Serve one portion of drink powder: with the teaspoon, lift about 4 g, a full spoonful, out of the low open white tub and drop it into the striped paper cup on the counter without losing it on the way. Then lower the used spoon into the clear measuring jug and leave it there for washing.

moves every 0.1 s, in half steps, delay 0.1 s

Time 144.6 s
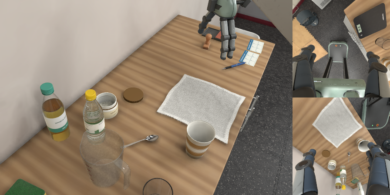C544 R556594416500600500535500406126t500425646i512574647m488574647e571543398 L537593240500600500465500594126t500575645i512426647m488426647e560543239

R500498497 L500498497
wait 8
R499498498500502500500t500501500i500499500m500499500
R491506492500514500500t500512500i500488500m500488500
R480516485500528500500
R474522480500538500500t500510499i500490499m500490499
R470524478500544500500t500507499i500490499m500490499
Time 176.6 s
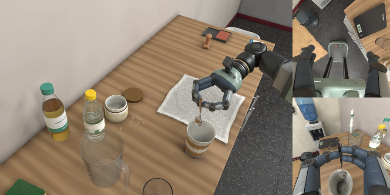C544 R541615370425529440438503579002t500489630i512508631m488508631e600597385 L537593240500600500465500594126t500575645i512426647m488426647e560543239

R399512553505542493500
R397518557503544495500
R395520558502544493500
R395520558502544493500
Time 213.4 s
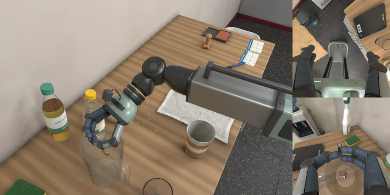C544 R472628343435552444436504577002t500489630i512508631m488508631e533595365 L537593240500600500465500594126t500575645i512426647m488426647e560543239

R505544496503500498500
R503536498503500498500
R502530499
R502528499
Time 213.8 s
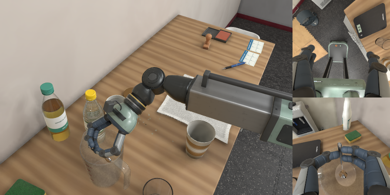C544 R472636342436553445436503577002t500489630i512508631m488508631e534601365 L537593240500600500465500594126t500575645i512426647m488426647e560543239

R502524499
R502514499
hold
hold
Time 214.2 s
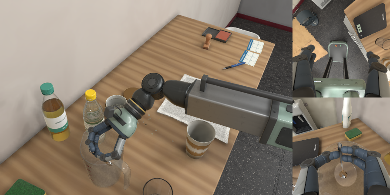C544 R472640342436553445436503577002t500489630i512508631m488508631e534605365 L537593240500600500465500594126t500575645i512426647m488426647e560543239

hold
Rt500503498m500498499
Rt500501500i500499500m500499500
Rt500499500i500501500m500501500
Rt500496500i500504500m500503500
Rt500495500i500505500m500505500
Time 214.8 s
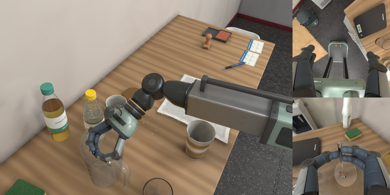C544 R472640342436554445436503577003t500488630i512508631m488508631e534605365 L537593240500600500465500594126t500575645i512426647m488426647e560543239

R499498498i500505500m500506500
Rt500499500m500504500
Ri500502500
hold
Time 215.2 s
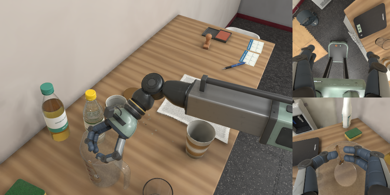C544 R472640342436554445436503577012t500484630i512513631m488514631e534605365 L537593240500600500465500594126t500575645i512426647m488426647e560543239

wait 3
R502482499
R502466499
R502450499
R500440497
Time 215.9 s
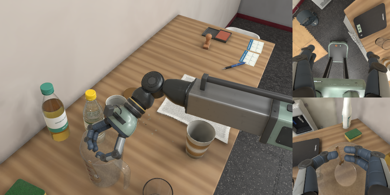C544 R472638342436554445436503577013t500484630i512514631m488514631e534603365 L537593240500600500465500594126t500575645i512426647m488426647e560543239

R500434497
R500436497
R502456499
hold
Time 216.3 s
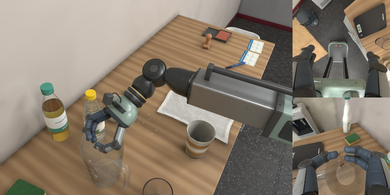C544 R472627342436554445436503577013t500484630i512514631m488514631e534594364 L537593240500600500465500594126t500575645i512426647m488426647e560543239

hold
hold
R505478503t500495500i500506500m500505500
R512456508t500484500i500518500m500517500
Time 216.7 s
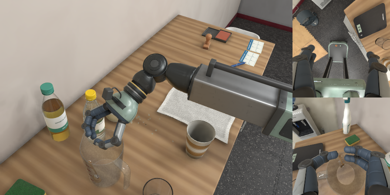C544 R472625342436554445436503577013t500484630i512514631m488514631e534592364 L537593240500600500465500594126t500575645i512426647m488426647e560543239

R518438513t500481503i500519503m500519503
R521434517
R521436517
R518442513
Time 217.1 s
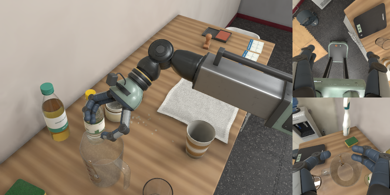C544 R475614345436554445436503577050t500466632i512533633m488533634e536585366 L537593240500600500465500594126t500575645i512426647m488426647e560543239

R515456509
R509468505
R505482503
hold
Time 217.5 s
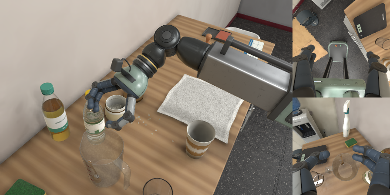C544 R478607347436554445436503577052t500465633i512534634m488534634e539578368 L537593240500600500465500594126t500575645i512426647m488426647e560543239

hold
hold
hold
hold
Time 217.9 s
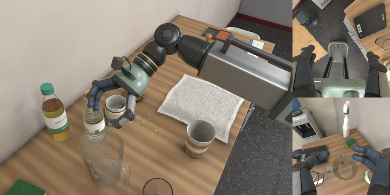C544 R478606347436554445436503577052t500465633i512534634m488534634e539577368 L537593240500600500465500594126t500575645i512426647m488426647e560543239

hold
hold
hold
hold
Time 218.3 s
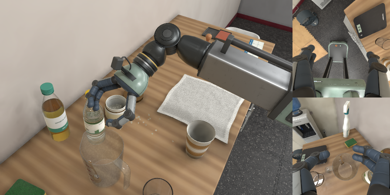C544 R478607347436554445436503577052t500465633i512534634m488534634e539577368 L537593240500600500465500594126t500575645i512426647m488426647e560543239

done
